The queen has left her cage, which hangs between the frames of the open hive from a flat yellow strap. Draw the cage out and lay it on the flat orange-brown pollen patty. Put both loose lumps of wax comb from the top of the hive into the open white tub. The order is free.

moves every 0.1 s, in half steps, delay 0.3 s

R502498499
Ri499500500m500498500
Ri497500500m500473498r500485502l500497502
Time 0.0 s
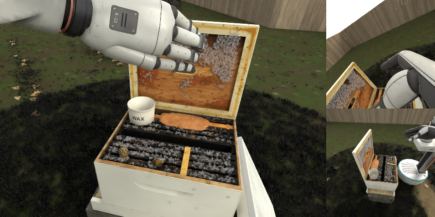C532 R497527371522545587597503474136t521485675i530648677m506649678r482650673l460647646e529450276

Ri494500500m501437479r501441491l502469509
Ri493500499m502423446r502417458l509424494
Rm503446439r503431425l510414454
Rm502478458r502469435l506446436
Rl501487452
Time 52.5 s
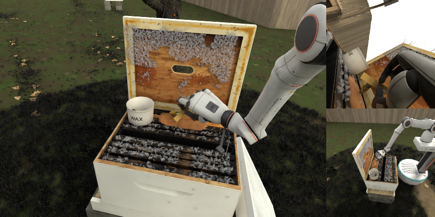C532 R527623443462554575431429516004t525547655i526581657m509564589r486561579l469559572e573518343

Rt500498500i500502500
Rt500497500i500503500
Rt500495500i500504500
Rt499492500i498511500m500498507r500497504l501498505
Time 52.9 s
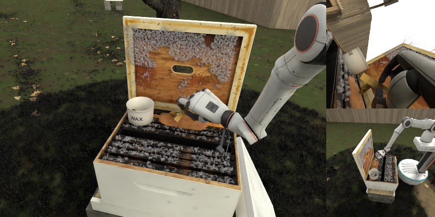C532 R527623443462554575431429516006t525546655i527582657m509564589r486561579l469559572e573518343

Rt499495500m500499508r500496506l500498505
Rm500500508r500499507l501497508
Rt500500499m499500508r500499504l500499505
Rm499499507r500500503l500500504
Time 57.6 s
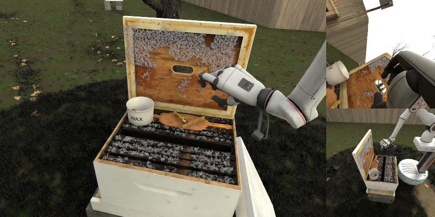C532 R544590424462554575431429516027t524533654i523600656m509562605r486557593l470555584e583483330

done
